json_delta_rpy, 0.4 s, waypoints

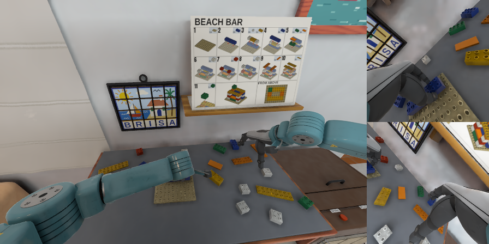R 447 -377 152, 0 0 -100, 100 0 0, 96, tips 15 -12 123, 21 106 124, 4 106 125. L 502 -114 44, 0 1 -100, -98 17 0, 15, tips 16 -27 124, 16 -67 125, 7 -45 63. Base. Head -16 34. Camera 167 -24 548, 80 -23 -56, -28 -96 0

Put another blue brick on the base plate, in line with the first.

{"left": {"position": {"x": 0.1, "y": 0.3, "z": -5.0}, "grip": 0.00, "thumb": {"thumb_x": 2.4, "thumb_y": -22.0, "thumb_z": -7.0}, "index": {"index_x": 2.8, "index_y": 21.4, "index_z": -7.1}, "middle": {"middle_x": 0.0, "middle_y": -0.1, "middle_z": 0.0}}, "base": {"forward": -0.1, "left": -0.2, "turn_left": 0.0}, "head": {"pan": 0.1, "tilt": 0.0}}
